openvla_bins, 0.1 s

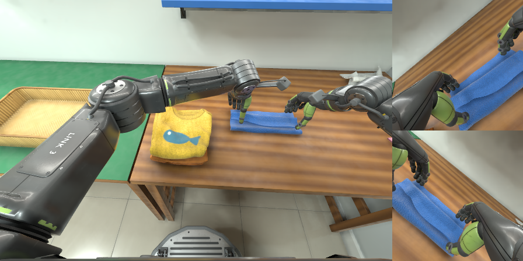R 346 -45 595, -11 61 78, -10 -79 61, 62, tips 15 9 125, 21 86 125, 4 86 125, -13 86 122, -28 88 109. L 167 -64 617, 8 72 69, -19 69 -69, 62, tips 15 -8 124, 21 -86 126, 4 -86 125, -12 -86 122, -28 -88 109. Base. Head 0 52. Camera 487, 0 -62 -78

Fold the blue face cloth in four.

126 126 128 131 125 127 197 128 128 128 128 128 128 128 128 128 128 128 128 128 129 128 129 126 128 135 132 128 197 128 128 128 128 128 128 128 128 128 128 128 128 128 127 128 128 128 128 128 128
